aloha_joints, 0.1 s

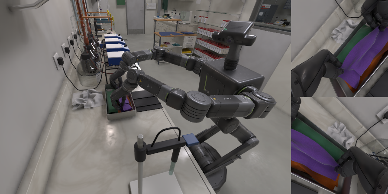R joints 106 47 -91 81 -104 69 -143, 635 -280 38, -7 0 -100, 100 1 -7, 3, tips 15 33 125, 21 51 126, 3 51 126, -13 47 122, -28 49 110. L joints 105 2 -89 59 73 -68 43, 641 -76 46, -3 1 -100, -95 31 4, 0, tips 15 -37 126, 22 -49 125, 4 -48 126, -13 -47 122, -28 -49 109. Torso joints 208. Base. Camera 675 561 547, -23 -79 -57, -96 26 2
[1.834, 0.032, -1.553, 1.031, 1.273, -1.191, 0.752, 0.00, 0.015, -0.037, 0.126, 0.022, -0.049, 0.125, 0.004, -0.048, 0.126, -0.013, -0.047, 0.122, -0.028, -0.049, 0.109, 1.852, 0.817, -1.594, 1.417, -1.817, 1.199, -2.500, 0.03, 0.015, 0.033, 0.125, 0.021, 0.051, 0.126, 0.003, 0.051, 0.126, -0.013, 0.047, 0.122, -0.028, 0.049, 0.110, 0.208, 0.000, 0.000, 0.000]

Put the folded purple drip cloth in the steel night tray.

[1.833, 0.030, -1.552, 1.027, 1.272, -1.190, 0.752, 0.00, 0.017, -0.053, 0.120, 0.021, -0.041, 0.122, 0.004, -0.044, 0.124, -0.013, -0.047, 0.122, -0.028, -0.049, 0.109, 1.851, 0.816, -1.594, 1.415, -1.817, 1.198, -2.501, 0.00, 0.016, 0.050, 0.121, 0.020, 0.044, 0.123, 0.004, 0.045, 0.123, -0.013, 0.047, 0.122, -0.028, 0.049, 0.110, 0.208, 0.000, 0.000, 0.000]
